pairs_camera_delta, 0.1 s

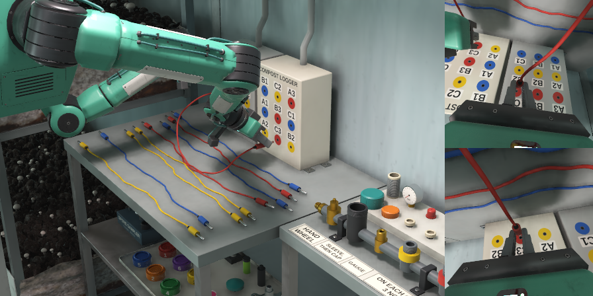R 121 -17 2107, 61 47 64, -54 -34 77, 14. L 19 -184 2162, 62 47 63, -54 -33 77, 13. Base. Camera 1800, -3 -91 -42

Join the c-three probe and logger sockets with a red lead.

R: position x=+3 y=-2 z=+2 grip=-13 | L: position x=+3 y=-2 z=+2 grip=-13 | base forward=+0 left=+0 turn_left=+0.0
